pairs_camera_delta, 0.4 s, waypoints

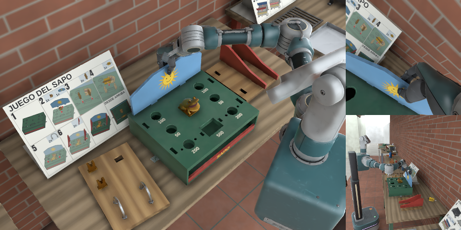R -22 -164 1348, 0 64 77, -69 -56 46, 4, tips 15 35 124, 23 55 126, 5 54 125, -10 41 58, -21 38 54. Base. Camera 1152, -1 -64 -77

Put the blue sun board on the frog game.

position x=+0 y=+6 z=+7 rotation rx=-0.1 ry=+0.1 rz=-0.1 grip=-4 thumb thumb_x=+4 thumb_y=+25 thumb_z=-11 index index_x=-3 index_y=-14 index_z=-6 middle middle_x=+0 middle_y=-13 middle_z=-7 ring ring_x=+0 ring_y=+0 ring_z=+0 little little_x=+1 little_y=+0 little_z=+0 | base forward=+0 left=+0 turn_left=+0.0
